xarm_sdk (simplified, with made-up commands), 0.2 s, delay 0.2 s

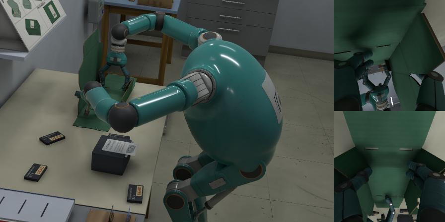R 484 -74 44, -1 19 -98, -99 -14 -1, 77, tips 0 -48 146, 12 47 147, -12 46 147. L 520 111 37, 30 -74 -60, 95 17 26, 72, tips 0 45 145, 12 -45 146, -12 -44 147. Base. Camera -104 1819 972, 15 -87 -46, -97 -23 11
right.set_servo_cartesian([484.5, -74.0, 43.6, -179.1, 11.1, -81.5])
right.set_gripper_position(520)
right.move_thumb(0.0, -47.8, 145.6)
right.move_index(11.5, 46.9, 146.7)
right.move_middle(-11.5, 45.9, 146.7)
left.set_servo_cartesian([519.6, 110.8, 36.7, 156.1, 49.1, 81.4])
left.set_gripper_position(485)
left.move_thumb(0.0, 44.8, 145.4)
left.move_index(11.5, -44.5, 146.0)
left.move_middle(-11.5, -44.1, 146.6)
base.move(0.0, 0.0, 0.0)

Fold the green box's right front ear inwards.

right.set_servo_cartesian([485.7, -78.9, 74.8, -178.9, 10.2, -81.5])
right.set_gripper_position(542)
right.move_thumb(0.0, -49.7, 145.6)
right.move_index(11.5, 46.5, 146.7)
right.move_middle(-11.5, 49.1, 146.7)
left.set_servo_cartesian([519.9, 112.3, 23.6, 155.2, 48.1, 80.8])
left.set_gripper_position(509)
left.move_thumb(0.0, 43.5, 145.4)
left.move_index(11.5, -53.8, 147.4)
left.move_middle(-11.5, -44.0, 146.9)
base.move(-0.1, 0.1, 0.0)
